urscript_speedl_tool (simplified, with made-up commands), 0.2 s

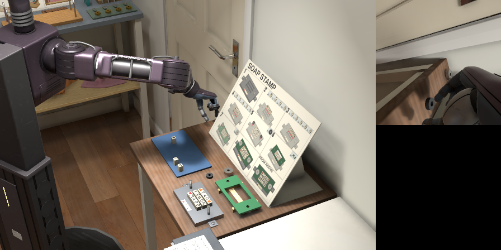R 57 1104 1639, 28 86 -42, 83 1 56, 18, tips 12 18 105, 13 60 105, 5 37 62, -9 34 55, -18 33 50. Base. Camera 1140, -1 57 82, 100 3 0

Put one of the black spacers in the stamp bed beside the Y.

speedl(in_tool([-0.010, 0.083, 0.035, 0.00, 0.00, 0.00]), a=5)
rq_move(200)
set_thumb([0.000, 0.000, 0.000])
set_index([0.000, 0.000, 0.000])
set_middle([0.000, 0.000, 0.000])
set_ring([0.000, 0.000, 0.000])
set_little([0.000, 0.000, 0.000])
set_base([0.000, 0.000, 0.00])
